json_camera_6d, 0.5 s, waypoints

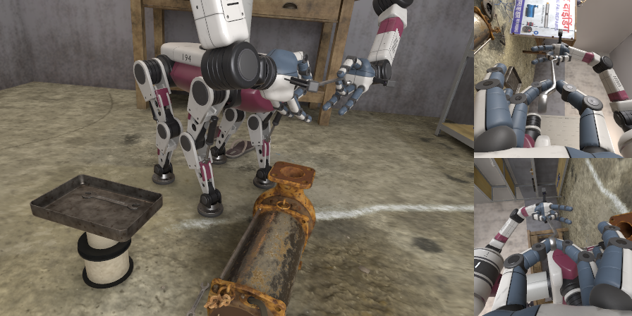R 147 -165 647, 67 -9 73, -17 94 28, 0, tips 0 -7 141, 23 77 145, 0 4 144, -23 77 145. L 263 -200 766, -69 26 -68, 7 -91 -42, 3, tips 0 12 144, 23 -79 145, 0 -8 146, -23 -78 145. Camera 660, 7 -91 -41
{"right": {"position": [0.147, -0.165, 0.647], "rotation": [0.719, 0.317, -0.619, -0.174, 0.944, 0.282], "gripper": 0.000, "thumb": [0.000, -0.007, 0.141], "index": [0.023, 0.077, 0.145], "middle": [0.000, 0.004, 0.144], "ring": [-0.023, 0.077, 0.145]}, "left": {"position": [0.263, -0.200, 0.766], "rotation": [0.722, 0.333, -0.606, 0.068, -0.906, -0.417], "gripper": 0.003, "thumb": [0.000, 0.012, 0.144], "index": [0.023, -0.079, 0.145], "middle": [0.000, -0.008, 0.146], "ring": [-0.023, -0.078, 0.145]}}

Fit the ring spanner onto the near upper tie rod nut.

{"right": {"position": [0.147, -0.165, 0.647], "rotation": [0.719, 0.317, -0.619, -0.169, 0.943, 0.286], "gripper": 0.000, "thumb": [0.000, 0.016, 0.128], "index": [0.023, 0.078, 0.145], "middle": [0.000, -0.034, 0.113], "ring": [-0.023, 0.078, 0.145]}, "left": {"position": [0.263, -0.200, 0.767], "rotation": [0.722, 0.334, -0.606, 0.069, -0.906, -0.417], "gripper": 0.033, "thumb": [0.000, 0.028, 0.144], "index": [0.023, -0.094, 0.136], "middle": [0.000, -0.022, 0.146], "ring": [-0.023, -0.097, 0.134]}}
